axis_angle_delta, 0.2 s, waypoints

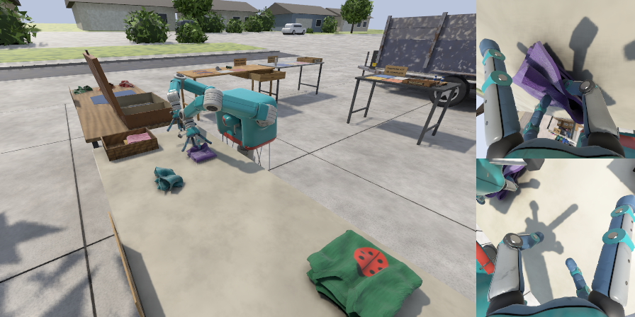R 387 -188 86, 1 41 -91, -1 -91 -41, 52, tips 0 -33 123, 96 0 109, 0 33 123, -96 0 108. L 389 34 36, 0 56 -83, -1 -83 -56, 24, tips 0 19 123, 93 0 111, 0 -19 123, -90 0 114. Base. Camera 892 1174 640, -50 -72 -49, -82 58 -1

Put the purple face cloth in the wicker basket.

right position: 0.0 0.0 0.0; gripper: 5.2; thumb: 0.0 0.0 0.0; index: -0.1 0.0 0.0; middle: 0.0 0.1 0.0; ring: 0.0 0.0 0.0
left position: 0.0 -1.9 0.1; rotation: -1.00 0.02 0.00 5.1; gripper: 2.3; thumb: 0.0 0.0 0.0; index: 0.2 0.0 -0.2; middle: 0.0 0.0 0.0; ring: -0.4 0.0 -0.4
base: 0.0 0.0 0.0
